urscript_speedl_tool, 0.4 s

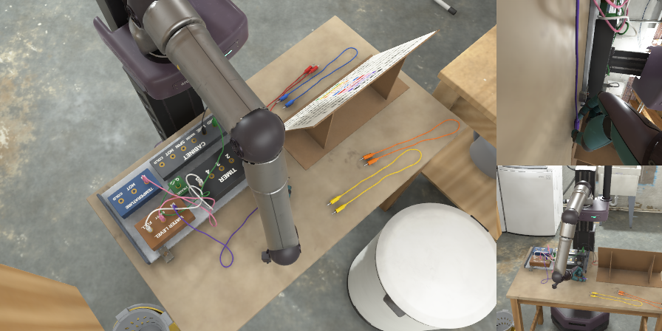R 36 1152 415, 48 57 67, -79 -6 61, 9, tips 12 30 124, 15 65 125, 6 44 74, -10 40 66, -22 39 59. Base. Camera 1149, -5 92 38, 100 5 0

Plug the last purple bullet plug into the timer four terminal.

speedl(in_tool([0.000, 0.000, 0.000, 0.00, 0.00, 0.00]), a=5)
rq_move(255)
set_thumb([-0.003, 0.023, 0.000])
set_index([0.002, -0.021, 0.003])
set_middle([0.000, 0.000, 0.000])
set_ring([0.000, 0.000, 0.000])
set_little([0.000, 0.000, 0.000])
set_base([0.000, 0.000, 0.000])
